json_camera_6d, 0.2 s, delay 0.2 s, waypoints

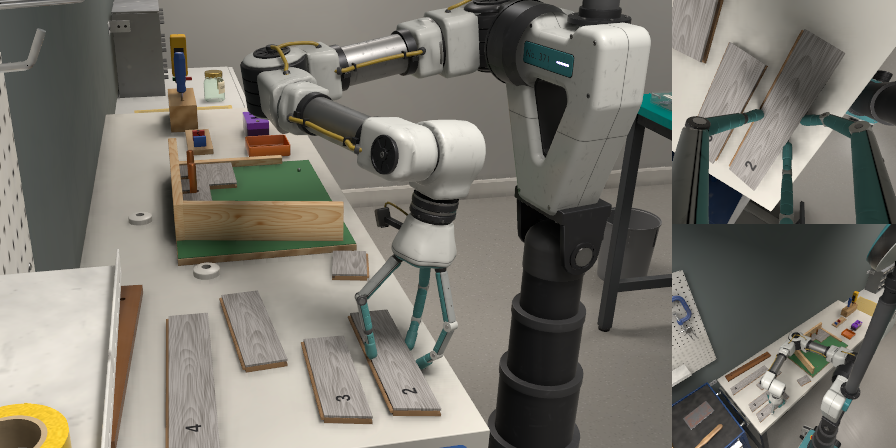R 89 176 1101, -16 92 36, 96 7 25, 55, tips 0 -40 199, 24 20 198, -23 20 198. Base. Camera 614, 1 -92 -40
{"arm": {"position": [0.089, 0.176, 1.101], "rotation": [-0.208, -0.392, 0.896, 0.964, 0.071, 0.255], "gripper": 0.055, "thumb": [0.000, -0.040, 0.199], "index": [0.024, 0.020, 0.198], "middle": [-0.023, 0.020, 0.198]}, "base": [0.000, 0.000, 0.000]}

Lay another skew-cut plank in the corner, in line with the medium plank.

{"arm": {"position": [0.090, 0.152, 1.090], "rotation": [-0.199, -0.384, 0.902, 0.966, 0.076, 0.246], "gripper": 0.040, "thumb": [0.000, -0.025, 0.197], "index": [0.018, 0.010, 0.196], "middle": [-0.017, 0.010, 0.196]}, "base": [0.000, 0.000, 0.001]}
